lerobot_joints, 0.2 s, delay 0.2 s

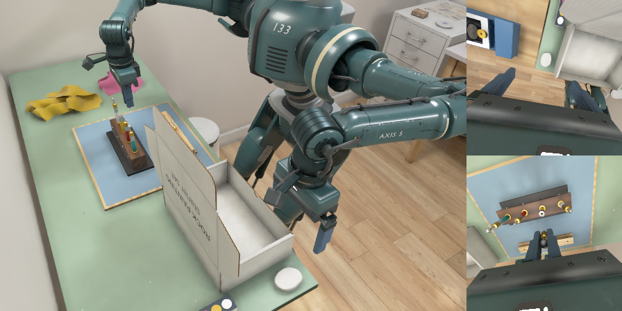R joints 96 44 -95 101 -86 88 -121, 465 -186 169, 0 0 -100, -3 -100 0, 12. L joints -2 104 9 105 105 -92 17, 365 461 248, 0 0 -100, 0 -100 0, 110. Torso joints 387. Base. Camera 699 762 801, -40 -63 -67, -85 52 2
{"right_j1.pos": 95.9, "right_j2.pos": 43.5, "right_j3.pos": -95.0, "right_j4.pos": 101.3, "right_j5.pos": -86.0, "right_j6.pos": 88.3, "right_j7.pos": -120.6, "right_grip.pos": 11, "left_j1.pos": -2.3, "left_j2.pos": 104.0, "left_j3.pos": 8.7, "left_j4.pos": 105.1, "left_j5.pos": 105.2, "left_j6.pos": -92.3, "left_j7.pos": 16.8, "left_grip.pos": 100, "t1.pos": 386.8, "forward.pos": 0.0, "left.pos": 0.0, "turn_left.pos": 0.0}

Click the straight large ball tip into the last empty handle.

{"right_j1.pos": 95.8, "right_j2.pos": 40.3, "right_j3.pos": -96.2, "right_j4.pos": 93.0, "right_j5.pos": -85.7, "right_j6.pos": 87.3, "right_j7.pos": -125.8, "right_grip.pos": 0, "left_j1.pos": -2.2, "left_j2.pos": 104.3, "left_j3.pos": 9.0, "left_j4.pos": 104.9, "left_j5.pos": 105.6, "left_j6.pos": -92.6, "left_j7.pos": 16.7, "left_grip.pos": 100, "t1.pos": 384.2, "forward.pos": -0.1, "left.pos": 0.0, "turn_left.pos": 0.0}
